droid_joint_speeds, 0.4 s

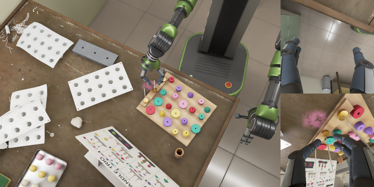R joints 12 -6 102 -21 -62 -107, 516 -304 81, 35 23 -91, -33 94 11, 30, tips 0 -24 146, 12 23 147, -12 23 147. L joints -5 46 30 4 -116 6, 627 163 94, 0 0 -100, -100 0 0, 126, tips 0 75 145, 12 -74 147, -12 -74 147. Torso joints 691. Camera 1074 -136 1357, -35 -16 -92, -28 96 -6

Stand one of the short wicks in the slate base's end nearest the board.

[-0.02, 0.05, -0.05, -0.01, 0.00, 0.02, 0.76, 0.000, 0.000, 0.000, 0.000, 0.000, 0.000, 0.000, 0.000, 0.000, 0.00, 0.00, 0.00, 0.00, 0.00, 0.00, 0.00, 0.000, 0.000, 0.000, 0.000, 0.000, 0.000, 0.000, 0.000, 0.000, 0.000]
